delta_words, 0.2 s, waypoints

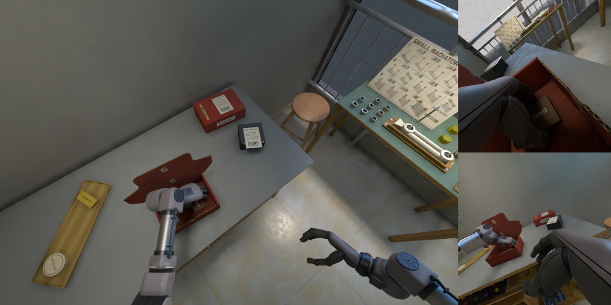R 253 712 12, -85 50 -15, -17 0 98, 45, tips 15 17 124, 23 77 125, 5 76 125, -13 77 121, -35 78 110. L -142 886 206, 0 100 0, -86 0 -51, 54, tips 15 -11 124, 23 -80 125, 5 -80 125, -14 -80 121, -34 -75 110. Base. Head 0 63. Camera 905, 0 89 45, 100 0 0

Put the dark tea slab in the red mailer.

R right 0 open 1t500500500i500501500m500500500r500500500l500500500 L up 1 tipaway 0 close 15t500486499i500507500m500504499r500502501l500500500 B500500500
